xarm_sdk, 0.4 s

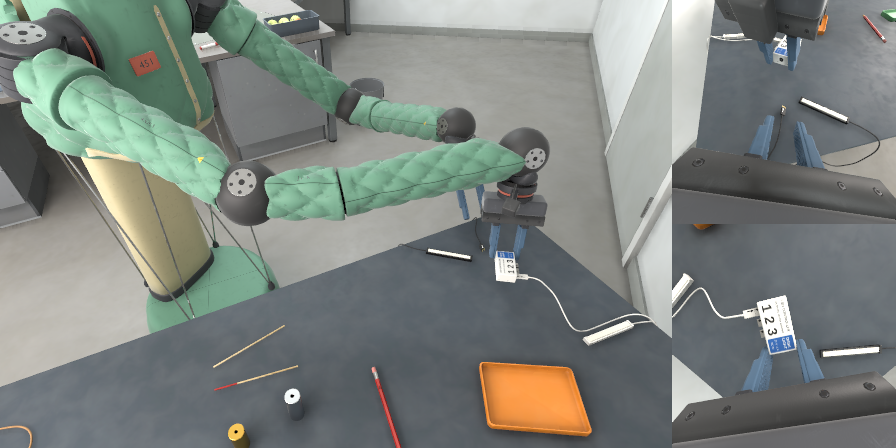R 1025 -14 843, 8 -25 -97, -96 -28 0, 34. L 939 87 841, 47 -62 -63, -86 -49 -16, 29. Camera 1057 -696 1471, -40 64 -65, 88 48 -7
right.set_servo_cartesian([1025.1, -14.1, 842.7, -179.7, -15.2, -73.9])
right.set_gripper_position(261)
left.set_servo_cartesian([938.9, 87.1, 840.8, -166.1, -49.2, -71.0])
left.set_gripper_position(224)

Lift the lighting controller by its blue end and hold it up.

right.set_servo_cartesian([1020.6, -24.0, 868.4, -179.9, -15.3, -57.4])
right.set_gripper_position(185)
left.set_servo_cartesian([939.0, 87.2, 840.6, -166.2, -49.3, -71.0])
